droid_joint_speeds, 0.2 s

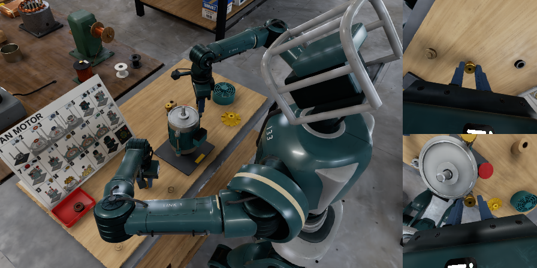R joints 97 31 -90 103 -84 92 -154, 435 -94 233, 1 0 -100, 72 -69 1, 34. L joints 85 40 -109 95 -97 68 0, 468 193 43, 1 0 -100, 84 54 1, 25. Torso joints 417. Base. Camera -4 547 979, 36 -54 -76, -81 -58 3

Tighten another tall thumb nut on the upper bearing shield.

[0.00, 0.00, 0.00, 0.00, 0.00, 0.00, 0.01, 0.69, 0.00, 0.00, 0.00, 0.00, 0.00, 0.00, 0.00, 1.00, 0.000, 0.000, 0.000, 0.00]
